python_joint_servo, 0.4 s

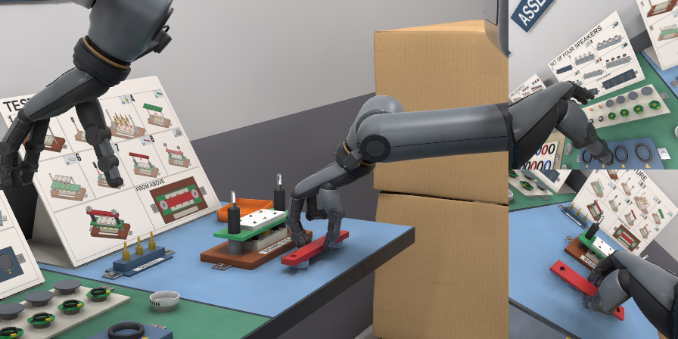R joints -33 19 2 116 7 -48 23, 365 -415 32, 0 1 -100, 94 -34 0, 28, tips 17 25 123, 25 69 125, 6 70 125, -13 40 65. L joints 83 35 -85 82 -126 63 -104, 606 -30 217, 0 0 -100, -100 1 0, 96, tips 17 13 122, 29 -106 123, 6 -107 125, -18 -107 121. Torso joints 777. Camera 181 862 419, 21 -96 -20, -98 -21 -3
right.servo_j([-0.572, 0.336, 0.035, 2.018, 0.125, -0.843, 0.398])
right.gripper.move(0.028)
right.move_thumb(0.017, 0.025, 0.123)
right.move_index(0.025, 0.069, 0.125)
right.move_middle(0.006, 0.070, 0.125)
right.move_ring(-0.013, 0.040, 0.065)
left.servo_j([1.446, 0.613, -1.475, 1.435, -2.201, 1.104, -1.823])
left.gripper.move(0.096)
left.move_thumb(0.017, 0.013, 0.122)
left.move_index(0.029, -0.106, 0.123)
left.move_middle(0.006, -0.107, 0.125)
left.move_ring(-0.018, -0.107, 0.121)
torso.move(0.777)

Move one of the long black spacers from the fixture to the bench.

right.servo_j([-0.563, 0.399, 0.085, 2.210, 0.190, -1.048, 0.424])
right.gripper.move(0.027)
right.move_thumb(0.017, 0.025, 0.124)
right.move_ring(-0.013, 0.040, 0.067)
left.servo_j([1.446, 0.612, -1.475, 1.433, -2.200, 1.103, -1.824])
